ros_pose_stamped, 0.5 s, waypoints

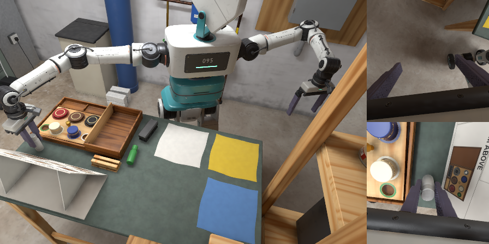R 244 -777 56, 0 0 -100, 90 -44 0, 31. L 341 452 152, 0 0 -100, 0 -100 0, 128. Base. Camera 996 -343 898, -66 20 -73, 22 97 7
right_pose: {position: {x: 0.2444, y: -0.7773, z: 0.0563}, orientation: {x: 0.850, y: 0.527, z: 0.001, w: 0.000}}
right_gripper: {position: 0.0306}
left_pose: {position: {x: 0.3406, y: 0.4520, z: 0.1517}, orientation: {x: -1.000, y: -0.001, z: 0.000, w: 0.000}}
left_gripper: {position: 0.1280}
base: {forward: 0.0000, left: 0.0000, turn_left: 0.000}

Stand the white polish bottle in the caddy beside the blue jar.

right_pose: {position: {x: 0.2444, y: -0.7773, z: 0.1163}, orientation: {x: 0.850, y: 0.527, z: -0.001, w: 0.000}}
right_gripper: {position: 0.0277}
left_pose: {position: {x: 0.3398, y: 0.4516, z: 0.1517}, orientation: {x: -1.000, y: -0.001, z: 0.000, w: 0.000}}
